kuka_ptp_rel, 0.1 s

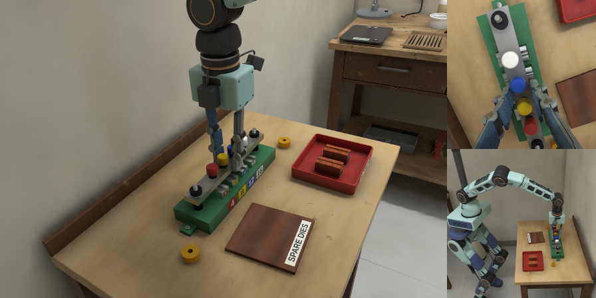R joints 13 55 27 72 -26 59 -91, 645 23 75, 0 0 -100, -95 -32 0, 30. Torso joints 353. Base. Camera 200 350 465, 67 -48 -56, -62 -78 -7

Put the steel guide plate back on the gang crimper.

PTP_REL {A1 -0.01, A2 0.15, A3 -0.05, A4 0.12, A5 -0.04, A6 -0.21, A7 0.03}
GRIP(0.3)
